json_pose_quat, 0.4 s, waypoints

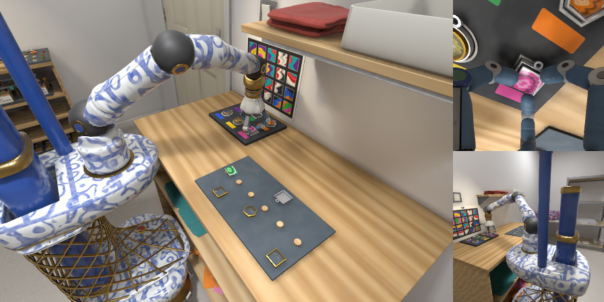R 575 -113 23, 0 0 -100, 1 -100 0, 30, tips 0 -22 132, 21 11 132, -22 11 132. Base. Camera 66 -732 556, 42 66 -63, 84 -55 -2
{"arm": {"position": [0.575, -0.113, 0.023], "rotation": [0.002, -1.000, -0.006, -0.001], "gripper": 0.030, "thumb": [0.000, -0.022, 0.132], "index": [0.021, 0.011, 0.132], "middle": [-0.022, 0.011, 0.132]}, "base": [0.000, 0.000, 0.000]}

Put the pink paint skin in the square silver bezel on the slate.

{"arm": {"gripper": 0.028, "thumb": [0.000, -0.022, 0.133], "index": [0.020, 0.011, 0.132], "middle": [-0.021, 0.011, 0.132]}}
